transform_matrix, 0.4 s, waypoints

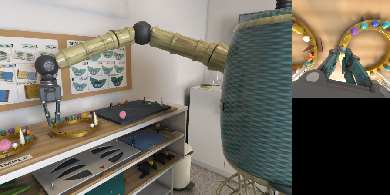R 877 -12 897, 0 0 -100, -76 -65 0, 16. Base. Camera 332 661 1162, 19 -96 -21, -98 -20 0
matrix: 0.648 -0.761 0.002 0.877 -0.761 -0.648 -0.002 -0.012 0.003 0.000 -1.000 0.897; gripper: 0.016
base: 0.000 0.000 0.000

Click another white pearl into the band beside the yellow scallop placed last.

matrix: 0.648 -0.761 0.002 0.877 -0.761 -0.648 -0.001 -0.012 0.003 -0.001 -1.000 0.876; gripper: 0.000
